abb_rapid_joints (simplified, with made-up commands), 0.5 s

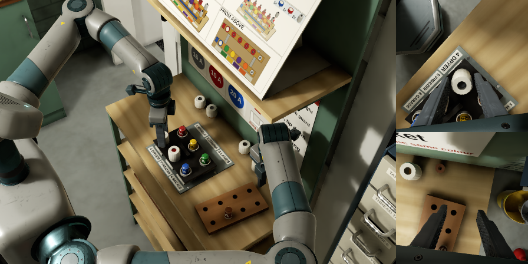R joints 101 44 -97 103 -87 86 -119, 627 -244 92, 9 0 -100, -5 -100 0, 56. L joints 103 34 -100 121 -82 83 45, 500 121 71, 0 0 -100, 65 76 0, 47. Torso joints 640. Base. Camera 54 -696 1202, 37 52 -77, 81 -59 -1
T_ROB_R: MoveAbsJ [100.9,43.9,-96.9,103.0,-86.8,86.4,-118.6], v10, fine, tool0;
T_ROB_R: g_MoveTo 56.3;
T_ROB_L: MoveAbsJ [102.6,33.9,-99.6,120.6,-82.4,82.6,44.7], v10, fine, tool0;
T_ROB_L: g_MoveTo 46.9;
Set_torso [640.0];
Set_base [0.0,0.0,0.0];

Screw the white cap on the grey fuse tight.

T_ROB_R: MoveAbsJ [100.8,43.9,-96.9,103.0,-86.9,86.4,-118.5], v10, fine, tool0;
T_ROB_L: MoveAbsJ [105.6,33.2,-103.5,120.6,-81.4,79.6,115.1], v40, fine, tool0;
Set_torso [641.1];
Set_base [0.1,0.1,0.0];
